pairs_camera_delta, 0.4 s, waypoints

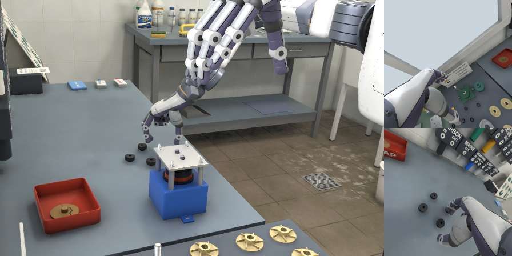R -80 30 1121, -7 92 38, -98 -12 13, 61, tips 15 9 124, 23 86 125, 6 83 125, -10 40 66, -21 39 60. L 57 -72 485, -6 92 38, 92 -10 39, 96, tips 15 12 123, 21 -106 124, 4 -106 125, -13 -107 122, -28 -104 102. Base. Camera 505, 6 -92 -38

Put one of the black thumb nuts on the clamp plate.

R: position x=-2 y=+23 z=+9 rotation rx=-0.1 ry=+0.9 rz=+0.4 grip=-26 thumb thumb_x=+0 thumb_y=+15 thumb_z=+0 index index_x=+0 index_y=-11 index_z=+0 middle middle_x=+0 middle_y=-12 middle_z=+0 ring ring_x=+0 ring_y=+0 ring_z=+0 little little_x=+0 little_y=+0 little_z=+0 | L: position x=+0 y=+0 z=+0 | base forward=+0 left=+0 turn_left=+0.0
